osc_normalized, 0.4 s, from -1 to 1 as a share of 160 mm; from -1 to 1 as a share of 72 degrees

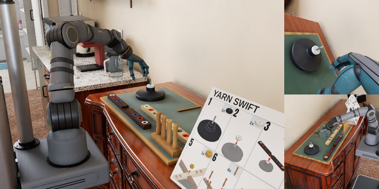R 462 304 153, 11 -21 -97, 97 26 5, 49, tips 13 8 105, 18 70 106, 3 70 105. Base. Camera -109 -1013 565, 38 86 -33, 91 -41 -2

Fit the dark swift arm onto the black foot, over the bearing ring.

[-0.335, -0.293, -0.116, -0.078, -0.054, -0.123, -0.24, 0.000, 0.000, 0.000, 0.000, 0.000, 0.000, 0.000, 0.000, 0.000, 0.000, 0.000, 0.000]
